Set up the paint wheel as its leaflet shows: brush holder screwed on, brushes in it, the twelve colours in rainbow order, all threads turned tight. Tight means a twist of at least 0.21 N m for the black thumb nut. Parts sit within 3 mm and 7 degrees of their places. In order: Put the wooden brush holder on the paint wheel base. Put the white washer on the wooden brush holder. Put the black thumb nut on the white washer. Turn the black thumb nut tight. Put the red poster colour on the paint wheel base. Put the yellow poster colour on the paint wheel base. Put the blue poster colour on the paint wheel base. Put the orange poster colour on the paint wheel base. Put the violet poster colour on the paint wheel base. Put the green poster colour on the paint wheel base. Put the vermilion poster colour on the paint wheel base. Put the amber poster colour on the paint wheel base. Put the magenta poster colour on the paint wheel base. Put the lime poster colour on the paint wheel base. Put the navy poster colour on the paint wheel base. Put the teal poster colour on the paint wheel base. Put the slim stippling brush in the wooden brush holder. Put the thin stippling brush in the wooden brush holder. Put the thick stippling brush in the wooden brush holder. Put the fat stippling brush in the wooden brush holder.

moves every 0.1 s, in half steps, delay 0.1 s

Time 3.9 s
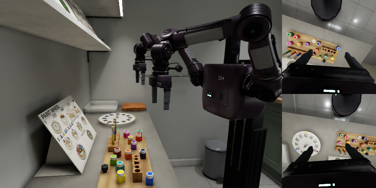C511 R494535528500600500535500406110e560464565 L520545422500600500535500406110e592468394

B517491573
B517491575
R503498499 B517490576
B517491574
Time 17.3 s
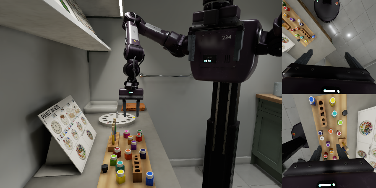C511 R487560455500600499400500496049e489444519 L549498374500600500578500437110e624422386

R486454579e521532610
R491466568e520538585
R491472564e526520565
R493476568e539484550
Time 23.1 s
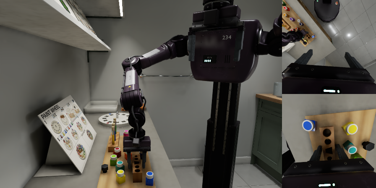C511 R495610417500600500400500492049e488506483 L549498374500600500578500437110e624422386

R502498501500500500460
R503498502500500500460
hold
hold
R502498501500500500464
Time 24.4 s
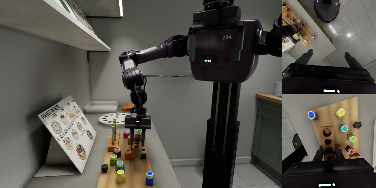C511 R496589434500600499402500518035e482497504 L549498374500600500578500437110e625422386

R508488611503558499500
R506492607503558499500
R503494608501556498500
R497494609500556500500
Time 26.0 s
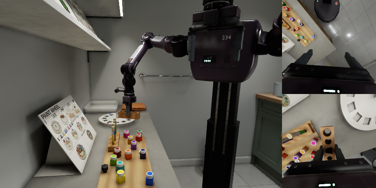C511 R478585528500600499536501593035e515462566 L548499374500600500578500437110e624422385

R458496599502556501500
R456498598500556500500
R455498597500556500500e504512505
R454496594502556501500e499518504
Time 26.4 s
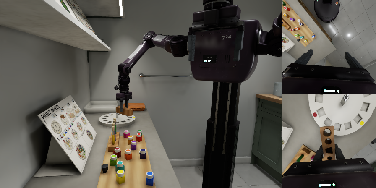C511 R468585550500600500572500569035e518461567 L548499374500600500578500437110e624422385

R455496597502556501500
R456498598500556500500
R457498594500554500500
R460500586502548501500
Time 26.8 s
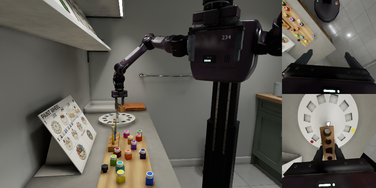C511 R457585572500600500595500532035e515465567 L548499374500600500578500437110e624422385

R466504573502542501500
R478514551502528501500
R490522527502512501500
R498514511
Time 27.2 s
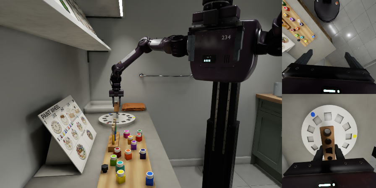C511 R451589583500600500599500511035e509471563 L548499374500600500578500437110e624422385

R502502504
hold
hold
R503498499497500501500
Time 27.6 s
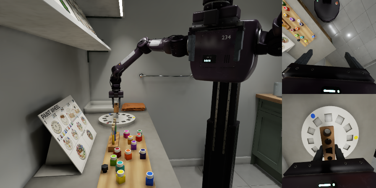C511 R451589584500600501599500511035e509471563 L549499374500600500578500437110e624422385

R507498500
R511496498
R511500498500502500500
R507506500
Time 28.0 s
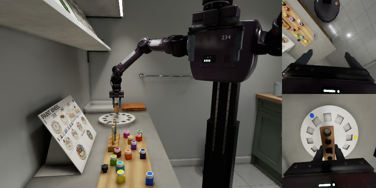C511 R453590584500600500599500510035e509471564 L548498374500600500578500437110e624422385

R503508499
R503508499
R503508499
R503508499
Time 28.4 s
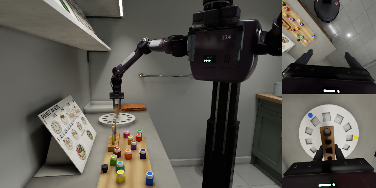C511 R452592584500600499599500510035e508472563 L548499374500600500578500437110e624422385

R504508501
R503508499
R503508499
R503508499
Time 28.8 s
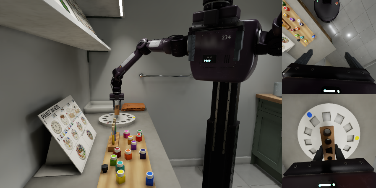C511 R453595584500600499599500510035e507473562 L549499374500600500578500437110e624422385

R504508501
R503508499
R503508499
R503506499
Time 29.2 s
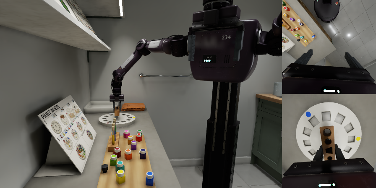C511 R453597584500600499599500510035e506475561 L548499374500600500578500437110e624422385

R504506501
R503508499499500502500
R503508499
R503508499
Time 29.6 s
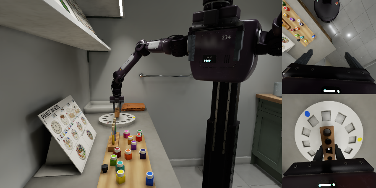C511 R453600584500600499600500510035e505476560 L548499374500600500578500437110e624422385

R503508499
R503508499
R503508499
R503506499
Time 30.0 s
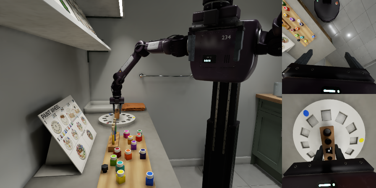C511 R453602584500600499600500510035e503477558 L548499374500600500578500437110e624422385

R504506501
R504508501
R503508499
R503508499
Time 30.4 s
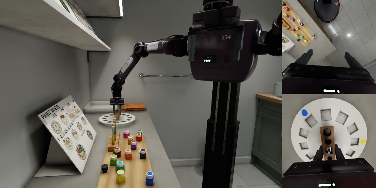C511 R453605584500600499600500510035e501479557 L548499374500600500578500437110e624422385

R503504499
R503496499
hold
hold
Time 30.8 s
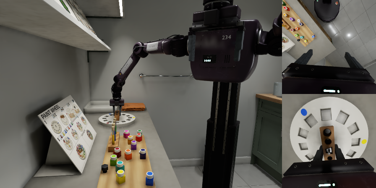C511 R452605584500600499600500510035e501479556 L548499374500600500578500437110e624422385

hold
hold
hold
R504496498500500500511
hold
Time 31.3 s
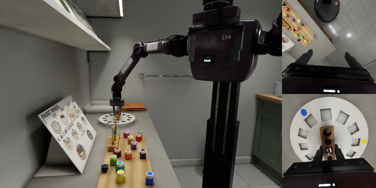C511 R453605584500600499600500510035e501479556 L548499374500600500578500437110e624422385

hold
hold
hold
hold
hold
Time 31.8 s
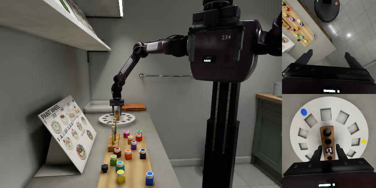C511 R453605583500600499600500510046e501479556 L549499374500600500578500437110e624422385

R504482501
R504456501
R510434485e533460529 Le493500503
R520422458
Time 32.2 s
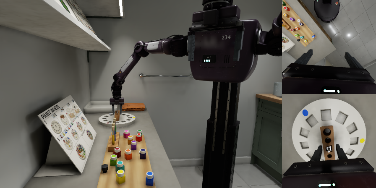C511 R453599583500600499600501510046e506473561 L548499374500600500578500437110e624422385

R531436427501500498500
R538464403
R541490391500502500500
R545504388
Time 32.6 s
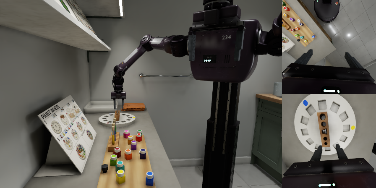C511 R459588566500600500600500510046e515465566 L549498374500600500578500437110e624422385

R546510391e504508505
R546510391
R546510391498502499500
R546510391
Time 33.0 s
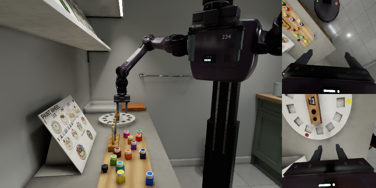C511 R469591542500600500600500509046e514467566 L548499374500600500578500437110e624421385

R544508390
R544508390500502500500
R546508391e458534470
R545508393
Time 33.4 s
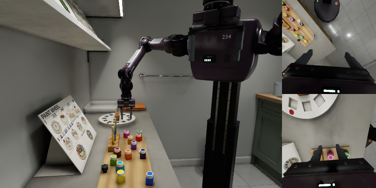C511 R478593517500600500600500507046e506472561 L548499374500600500578500437110e624422385

R546508394
R545508393500502500500
R543510392
R546510391
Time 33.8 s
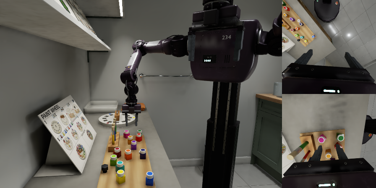C511 R488595493500600500600500506046e494480549 L548498374500600500578500437110e624422386

R545508393
R545508393500502500500
R542508401e463536401
R536510413e473528407
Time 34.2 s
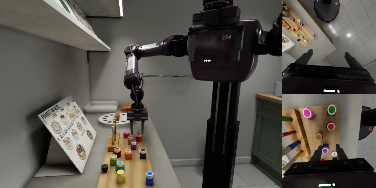C511 R497598469500600500600500505046e484489528 L548499374500600500578500437110e624422385

R528514437
R519518460
R510514481
R506506494
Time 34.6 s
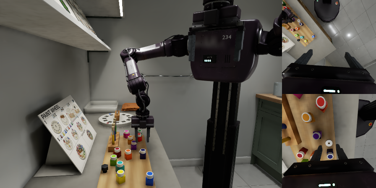C511 R502601456500600500600500505046e482493517 L549499373500600500578500437110e624422386

hold
hold
R502500501
R500514500
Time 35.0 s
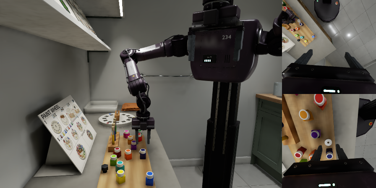C511 R502602456500600500600500505046e482493516 L548498374500600500578500437110e624422386

R497530501497500501500
R497540501
R500544500
R503538499
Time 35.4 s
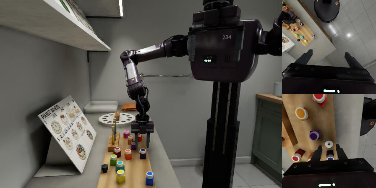C511 R501609456500600499600500505046e483497515 L548499374500600500578500437110e624422386

R502526501
R502512501
hold
hold
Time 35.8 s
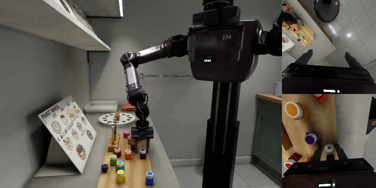C511 R501614456500600499600500505046e483499514 L548499374500600500578500437110e624422385

hold
R503498499500500500460
R503498499500500500460
R503498499500500500460
hold
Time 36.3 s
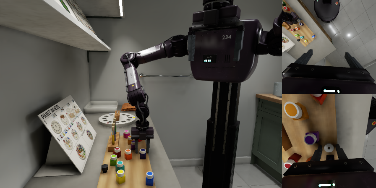C511 R501614456500600499600500505038e483499514 L548499374500600500578500437110e624422386

R502498501502500501462
hold
R503484499
R503458499
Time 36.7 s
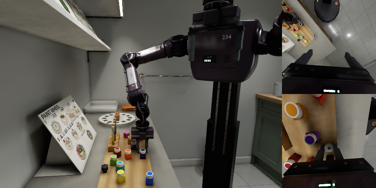C511 R501613456500600500600500505030e483498514 L548499374500600500578500437110e624422386

R498434511e495466523
R491418528e497454541
R482426556
R471454587
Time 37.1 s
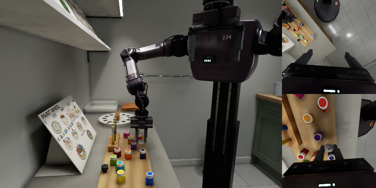C511 R499598462499600500600501505030e483489525 L549499374500600500578500437110e624422386

R463478607501502498500
R459490612
R460492610500502500500
R460494610
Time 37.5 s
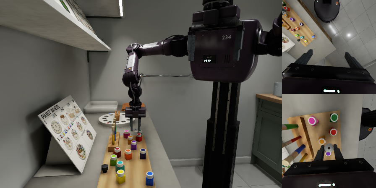C511 R490594486500600500600500504030e493481547 L548498374500600500578500437110e624422386

R460494610
R460494610500502500500
R460494610e550470548
R459494612501502503500e549476542
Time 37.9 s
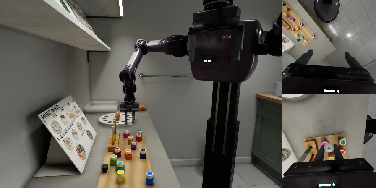C511 R480593511501600500600499503030e505473560 L549499374500600500578500437110e624422386

R459494612501502503500
R459494612500502500500
R459494612500502500500
R460492610502502501500
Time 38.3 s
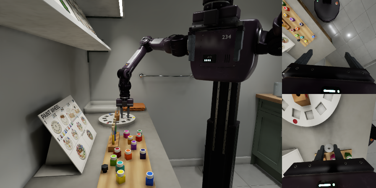C511 R471592536500600500600500502030e513468566 L549499374500600500578500437110e624422385

R460494610502502501500e510498507
R460494610
R461492609500502500500
R460494610
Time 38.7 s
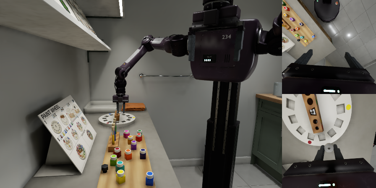C511 R461591561500600500600500500030e514467566 L549498374500600500578500437110e624421385

R463494603
R467496589501502503500
R475502570
R486512546
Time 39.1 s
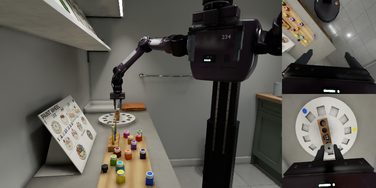C511 R454591581500600500600500499030e509470563 L548499374500600500578500437110e624421385

R493514524
R499506509
hold
hold
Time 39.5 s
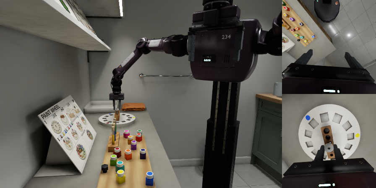C511 R452594584499600500600501499030e507472562 L548499374500600500578500437110e624421385

hold
hold
hold
R504500501499500497500
R504502501
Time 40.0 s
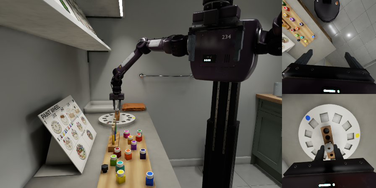C511 R453594584500600500600500499030e506472561 L549498374500600500578500437110e624421385

R504506501
R503510499
R503510499
R503508499
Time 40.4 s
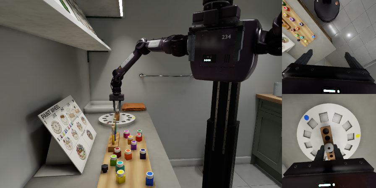C511 R453596584501600500600499499030e505473560 L548499374500600500578500437110e624421385

R503508499
R504508501
R502508501
R502508501
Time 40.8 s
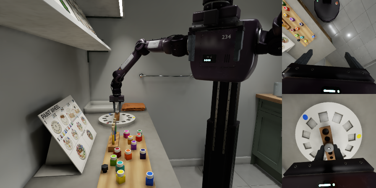C511 R453598584501600500600499499030e504475559 L548499374500600500578500437110e624421385

R503506499
hold
hold
R503498499500500500512
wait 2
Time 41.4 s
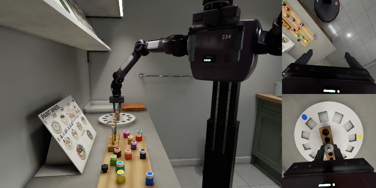C511 R453599584501600500600499499030e503475558 L549499374500600500578500437110e624421385

hold
hold
hold
hold
R502482489
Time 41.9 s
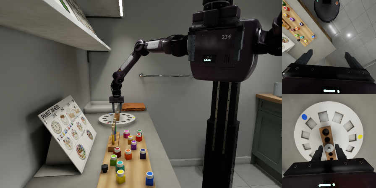C511 R452600584501600500600499499042e503475558 L548499374500600500578500437110e624421385

R500462474501500503500
R495462442
R489474408
R485488389500494500500
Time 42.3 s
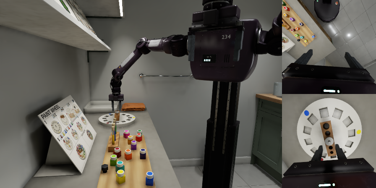C511 R451593574499600500600501499042e507471562 L549498374500600500578500437110e624421385

R484498384500488500500
R486500383498480499500
R488500384498474499500
R490498385500472500500
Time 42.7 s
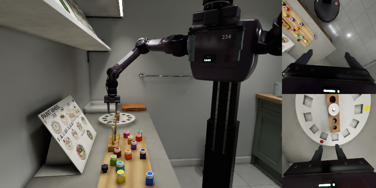C511 R447593549500600500599500511042e502473558 L548499374500600500578500437110e624421385

R493498385500470500500
R493496385500470500500
R491496384500472500500
R491496384500472500500
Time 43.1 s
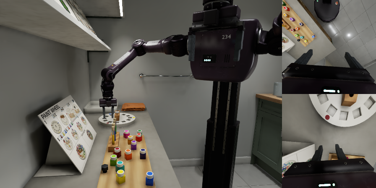C511 R445593523500600500594500533042e496478550 L549498374500600500578500437110e624421385

R491496384500470500500
R494496383500470500500
R498498384500472500500
R501498383499472502500
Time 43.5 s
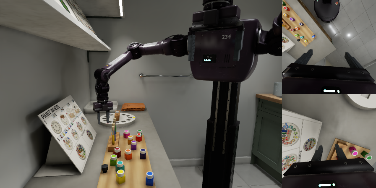C511 R442593497501600500584500554042e488484538 L548499374500600500578500437110e624421385

R505500384499470502500e470520422
R511500385502470501500e473516415
R515500383502472501500
R523504386500472500500
